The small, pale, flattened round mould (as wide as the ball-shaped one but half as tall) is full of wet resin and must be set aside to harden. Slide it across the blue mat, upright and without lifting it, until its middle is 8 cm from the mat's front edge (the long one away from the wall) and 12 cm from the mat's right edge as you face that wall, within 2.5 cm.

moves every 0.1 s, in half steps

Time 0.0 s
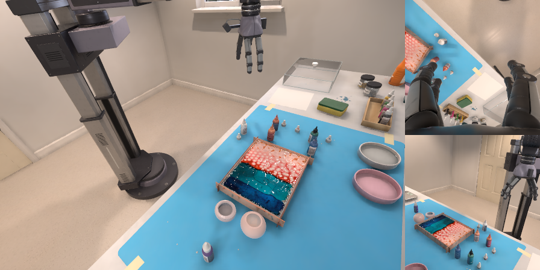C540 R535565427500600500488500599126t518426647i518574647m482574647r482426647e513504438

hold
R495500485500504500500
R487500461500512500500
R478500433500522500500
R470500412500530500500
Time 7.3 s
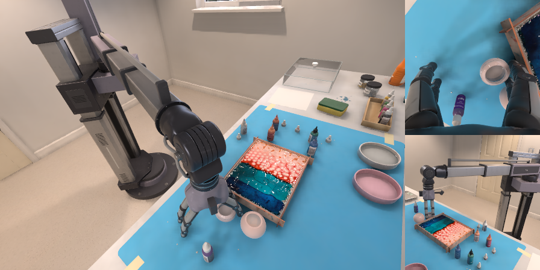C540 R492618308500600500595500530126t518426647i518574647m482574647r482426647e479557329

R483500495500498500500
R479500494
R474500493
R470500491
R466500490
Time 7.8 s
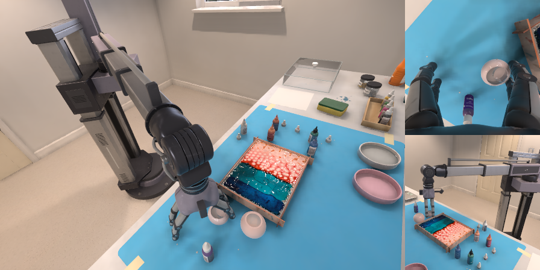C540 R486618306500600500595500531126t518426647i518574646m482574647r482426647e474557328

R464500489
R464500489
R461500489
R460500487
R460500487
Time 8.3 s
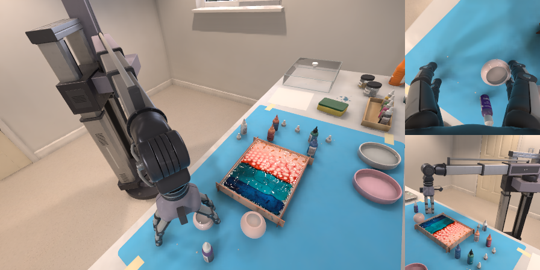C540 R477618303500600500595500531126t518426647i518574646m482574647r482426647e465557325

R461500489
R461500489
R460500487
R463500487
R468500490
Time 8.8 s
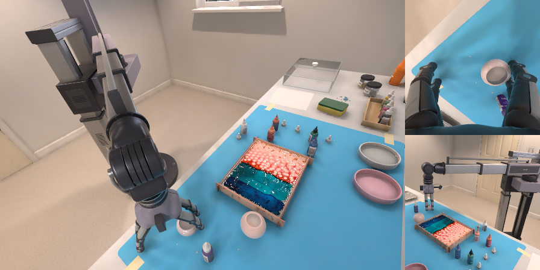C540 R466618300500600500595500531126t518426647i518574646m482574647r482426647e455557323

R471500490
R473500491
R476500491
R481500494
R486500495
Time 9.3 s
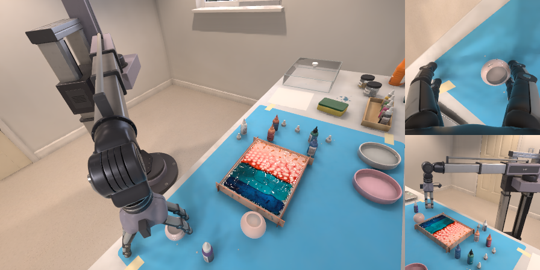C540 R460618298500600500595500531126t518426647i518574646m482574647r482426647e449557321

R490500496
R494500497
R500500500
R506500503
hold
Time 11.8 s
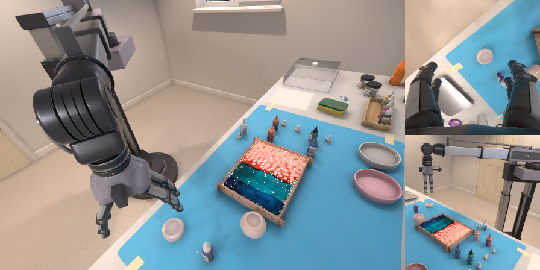C540 R459590298500600500595500531126t518426647i518574647m482574647r482426647e449529321

hold
hold
hold
hold
hold
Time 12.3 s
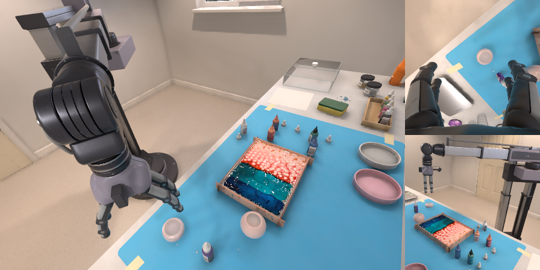C540 R459590298500600500595500531126t518426647i518574647m482574647r482426647e449529321

hold
hold
hold
hold
hold
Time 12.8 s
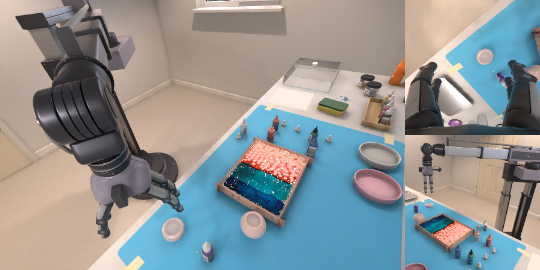C540 R459590298500600500595500531126t518426647i518574647m482574647r482426647e449529321

hold
hold
hold
hold
hold
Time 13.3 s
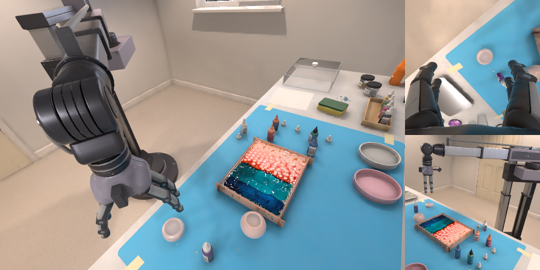C540 R459590298500600500595500531126t518426647i518574647m482574647r482426647e449529321

hold
hold
hold
hold
hold
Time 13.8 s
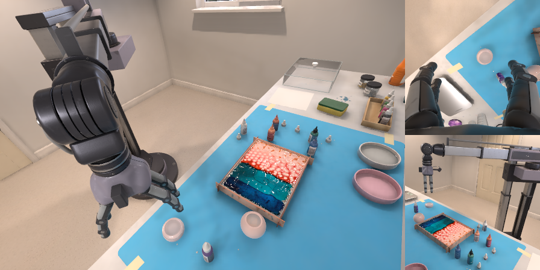C540 R459590298500600500595500531126t518426647i518574647m482574647r482426647e449529321

hold
hold
hold
hold
hold
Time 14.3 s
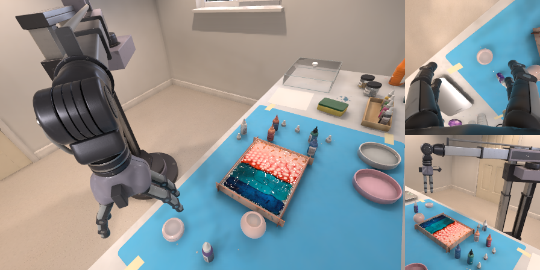C540 R459590298500600500595500531126t518426647i518574647m482574647r482426647e449529321

done
